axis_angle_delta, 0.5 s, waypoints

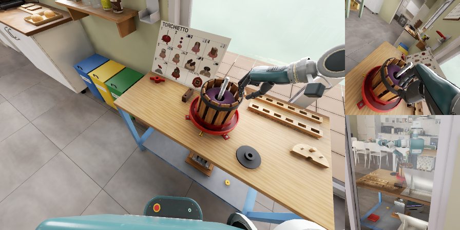R 476 -243 224, 9 12 -99, 57 81 15, 8, tips 13 36 124, 20 58 126, 5 59 126, -10 43 56, -22 42 52. Base. Camera 125 -1 573, 58 4 -81, 6 -100 0

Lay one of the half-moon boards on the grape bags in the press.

position: 0.0 0.0 1.9; rotation: -0.30 0.95 0.05 0.1; gripper: 3.1; thumb: 0.2 -1.2 0.1; index: 0.3 1.2 0.0; middle: 0.1 1.1 0.0; ring: 0.1 -0.3 0.8; little: 0.1 -0.3 0.7
base: 0.0 0.0 0.0
